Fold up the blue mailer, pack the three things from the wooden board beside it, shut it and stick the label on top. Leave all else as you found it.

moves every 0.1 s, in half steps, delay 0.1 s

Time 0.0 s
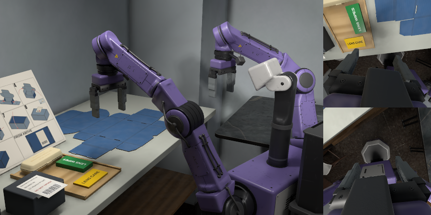C520 R557619609500600500571500570094e629606613 L459620557500600499571501570094e519610518

hold
R500498500 L500498500
R500490500e500490500 L500490500e500490500
R500478500e500480500 L500480500e500478500
R500466500e501466501 L500466500e501464499
R501454499e500454500 L500454500e500454500
R500444500e499446496 L500442500e497450503
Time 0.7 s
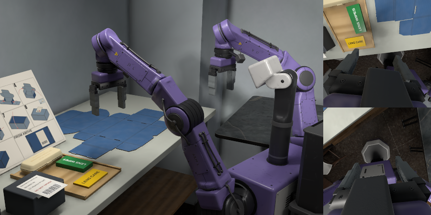C520 R557616609500600500571500570094e629604613 L459618557500600499571500570094e519607518

R500434500e497440489 L500432500e496448507
R500430500e496438487 L500430500e499444507
R500432500e498438490 L500432500e500442506
R500438500e500440497 L500438500e500442500
R501442501e501442501 L500440500e499442499
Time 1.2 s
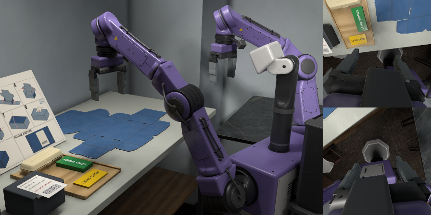C520 R557603609500600500571500570094e628592611 L459605557500600500571501570094e518596519

R500442500e500442503 L500440500e499442499
R500438500e499442499 L500436500e501440501
R500438500e499440499 L500436500e501440501
R500438500e499440499 L500438500e500440500
R500440500e500442500 L499440501e499442499
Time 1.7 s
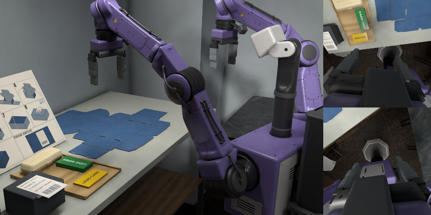C520 R557590609500600500571500570094e628579611 L459592557499600500571501570094e519584519

R500440500e501442501 L499440501e499442499
R500442500e501442501 L499440501e499442499
R501440499e500442500 L500438500e500440500
R503438500e500440500 L500436500e500440500
R500438500e499440499 L500438500e503440500
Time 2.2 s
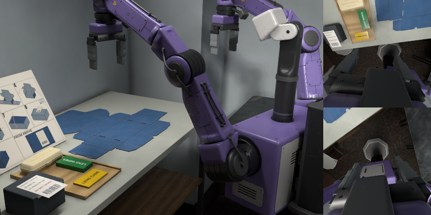C520 R557578609500600500571500570094e628567612 L459580557500600500571501570094e518571519

R500438500e499440499 L500438500e500440500
R500440500e500442500 L500440500e500440500
R500440500e500442500 L500438500e500440500
R500442500e501442504 L500440500e499440499
R500450500e503444511 L500448500e501438493
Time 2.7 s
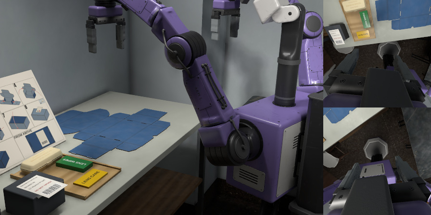C520 R557566609500600500571500570094e628554612 L459568557500600500571501570094e518559519

R500460500e503454514 L500460500e504446493
R500472500e503468511 L500472500e504462493
hold
hold
hold
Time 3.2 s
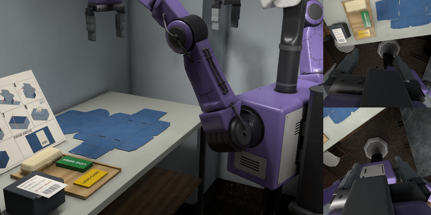C520 R557558609500600500571500570094e629546614 L459560557500600499571500570094e519549518

hold
L500500500
L500508503499502499500
L497524509497504494500
L495546517494508492500e489504500
L493570524491512489500e482508499
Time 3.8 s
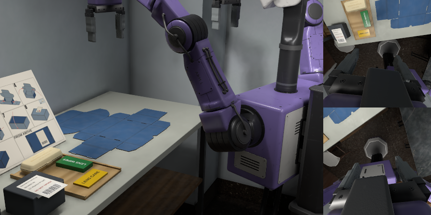C520 R557558609500600500571500570094e629546613 L459561557501600499572500570094e519549518

L492596531490518485500e474510495
L495624534486526480500e466516492
L505656532485534475500e453522482
L523682528482544469500e440530470
L548694519485552466500e431538456
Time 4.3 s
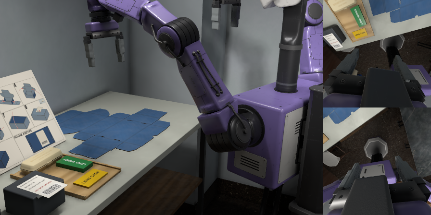C520 R557558609500600500571500570094e629545614 L459585564514598488582496557094e513552517

L571686513490562468500e427544446
L592668508495568473500e428550439
L605642509504574482500e430554435
L612616511514578491500e437558433
L608590512524578498500e444560432
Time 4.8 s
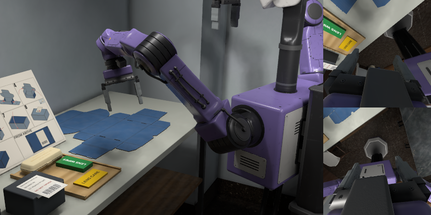C520 R556558609500600500571500570094e629546613 L472619566524593473596481521094e499561507

L602566512531574505500e454560433
L591544513536568509500e461558437
L578528511536560512500e468554441
L565514510534552514500e475548448
L552506509531542514500e482540458
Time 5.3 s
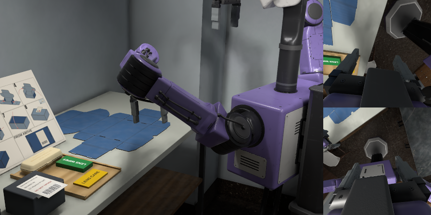C520 R557557609500600500571500570094e629546613 L494633569508599486592488463094e489572494

L540500508526530511500e488530466
L526500505519520507500
hold
hold
hold
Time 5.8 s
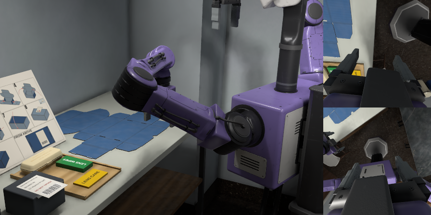C520 R557557609500600500571500570094e629545614 L501634570500600500584500446094e486578487

hold
B503500501
B513500505
B528500512
B543501519
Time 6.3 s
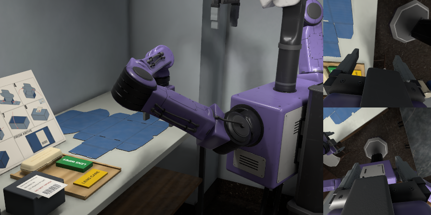C520 R556557609500600500571500571094e627545615 L500633570500600500584500446094e485578488

B554501524
B558501525
B554501523
B544501520
B530500513
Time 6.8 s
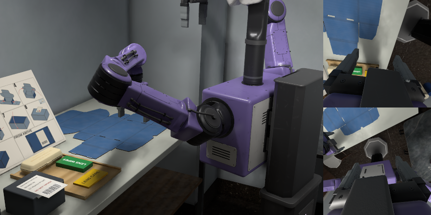C520 R528558625500600500564500576094e602545634 L475634581501600500589499454094e471578496

hold
hold
hold
hold
hold
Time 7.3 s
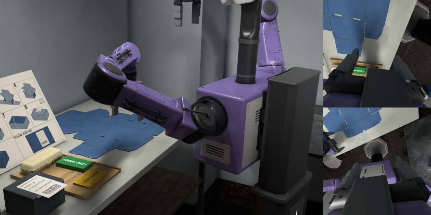C520 R524557626500600500563500577094e594545639 L472633582500600500589500455094e466578499

hold
hold
hold
hold
hold
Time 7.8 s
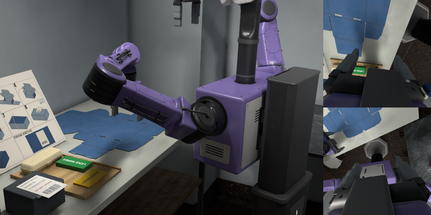C520 R524557627500600500563500577094e595545639 L472634582500600500589500455094e466578499

hold
R480530506500484500500 L515522534501500501466
R461558509500468500500 L531544566501500504500
R444584515500456500500e449546579 L544562595503500506500
R437592522500452500500 L547568607504500507500
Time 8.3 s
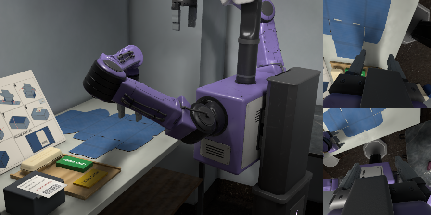C520 R520563627500600501555499583094e593547643 L475638588499600500589501455060e465577503

R435594521499450501500 L549570608504500507500e492494618
R438592515499450501500 L548570600506502506500e495506617
R438592512499450501500 L541574581504502504500e495516601
R438592515500450500500 L531576560e496522579
R437594517500450500500 L519576538503500503500e492526554
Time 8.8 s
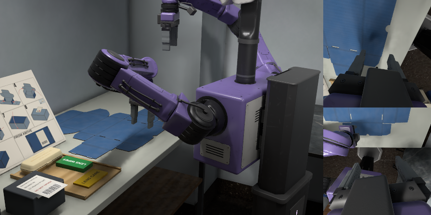C520 R507582631500600500523500597094e581559657 L484652608495600502589506454060e464576527

R435594515500450500500 L509568520
R437592514499450501500 L504548507
R439590514500452503500e441582527
R454570511500464503500
R473542508501478501500
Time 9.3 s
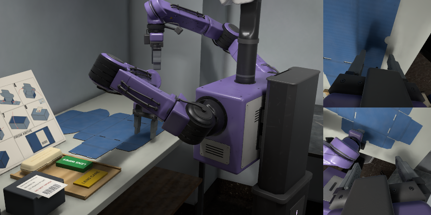C520 R494601635500600500488500599094e568574664 L485663611493600503589507454060e463580535

hold
R499502499500498500500
hold
R500500500
hold
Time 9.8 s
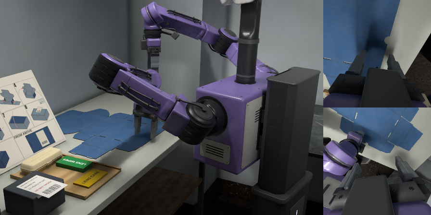C520 R492604635500600500481500598094e564579665 L486663611494600503589507454060e463580534

hold
R482510519500486500500
R461520537500470500500
R444532552500458500500
R437538556500454500500e460534487
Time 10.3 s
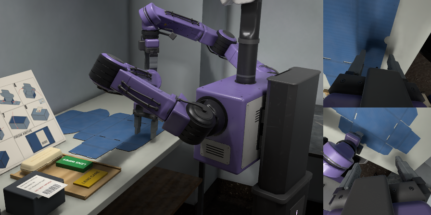C520 R488606639500600500472500596094e563581665 L486663611493600503589507454060e463580534

R439546552501454501500e462532485
R440550545501454501500
R441562535501452501500
R440574525501452501500
R441590512501454501500
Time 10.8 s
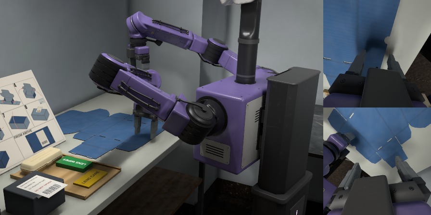C520 R476616648500600500443500582094e554588662 L486663611493600503589507454060e463580534

R443604498501454501500e453580477
R447614485501456501500e461586477
R450620477501458501500e463582472
R451620475500460503500e466574470
R454616475499464501500e471570464
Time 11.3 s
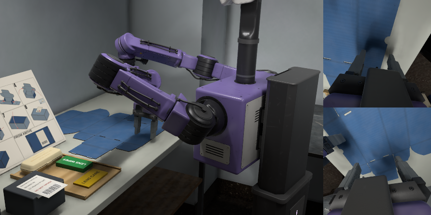C520 R465638647501600500420500560094e546604657 L485663611494600503589507454060e463580534

R464608479499470501500e480560469
R476598485501480501500e487554479
R486586492501488501500e496544490
R493572496e499538496
R497548497
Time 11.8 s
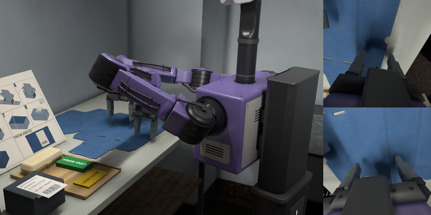C520 R459658644501600500411500546094e541616651 L485663611494600503589507454060e463580534

hold
R500508500
hold
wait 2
R499508499
R500522497
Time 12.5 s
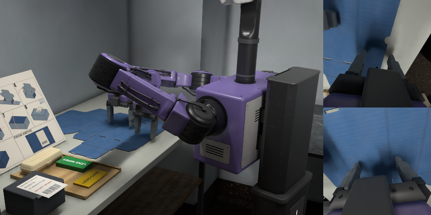C520 R458663644500600500411500545094e541619651 L486663611494600503589507454060e463580535

R500532497
R501532499
R500524500
R500524500
hold
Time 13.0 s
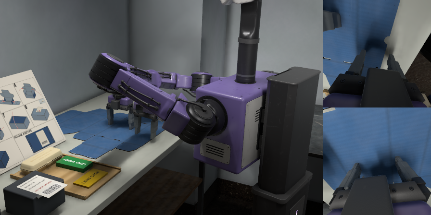C520 R458666644500600500411500545094e541620651 L486663611493600503589507454060e463580535

L497502503
hold
R500524500
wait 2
R500526500 L496512499
R500528500 L496524496501498499500
L494528497
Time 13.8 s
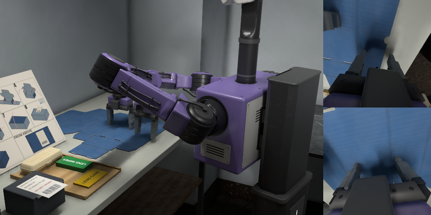C520 R458666644500600500411500545094e541620651 L486664611493600503589507454060e463580535

L492522500
L487512507
L483506509
L478502512
L476502510
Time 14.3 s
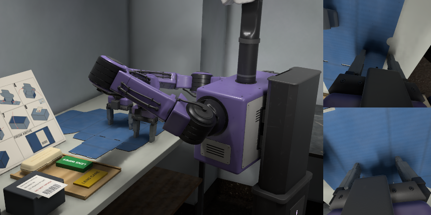C520 R458666644500600500411500545094e541620651 L484667611494600504589507455060e462582535

L480502509
L485500507
L486494506
L486486506
L485474507503500506500e503492491
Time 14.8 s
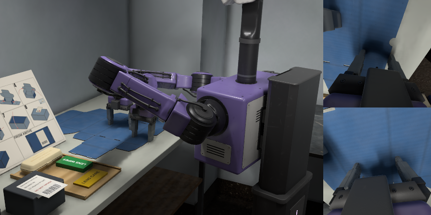C520 R458666644500600500411500545094e541620650 L483667612495600503589506455062e462582535

L482462507504500510500
L479452510507500518500
R501530499 L475448512512500522500
L476462510509500520500
L480478509
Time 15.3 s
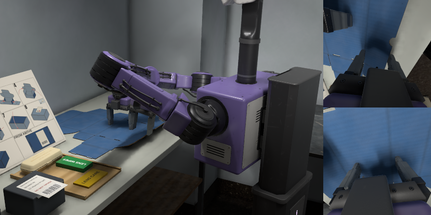C520 R458666644500600500411500545093e541620650 L481658612487599507588514455062e464578533

hold
L486500506501500504500
L489502506
hold
L497500500
L513496493
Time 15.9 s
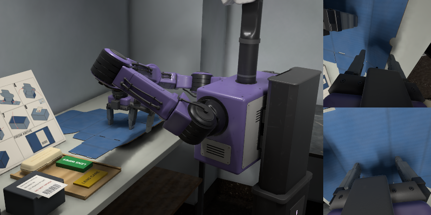C520 R458666644500600500411500545093e541620651 L481656613485598508588517455061e465576532

L524514487e501498499
L529552487499500499500e495514511
L517570494e488528519
L494556503500500500500
L482518510506500508500
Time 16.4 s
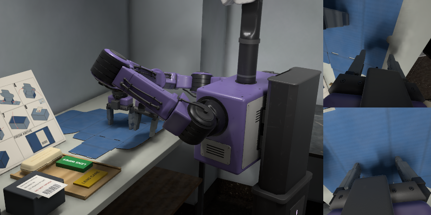C520 R458666644500600500411500545093e541620651 L485662611484598508588518455060e464577533

R500528500 L479482510512500520500
L483466509516500527500
L486462509517502525500
L486464509519502521500
L485468510520502519500
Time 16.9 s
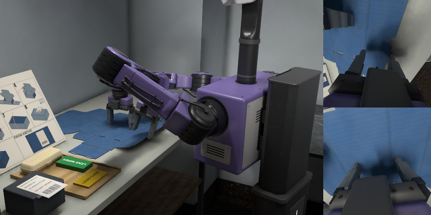C520 R458666644500600500411500545093e541620650 L482660612473595515585531457061e466575533

R500530500 L480466514526506517500e498494465
L472464520533512512500
L465464528540516502500
L458470532541520492500
L459480528534518488500
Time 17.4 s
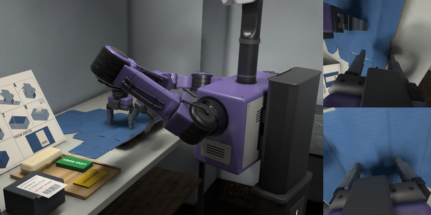C520 R458666644500600500411500545093e541620650 L480653614466587535579547460061e465574524

hold
L482498510
hold
hold
hold
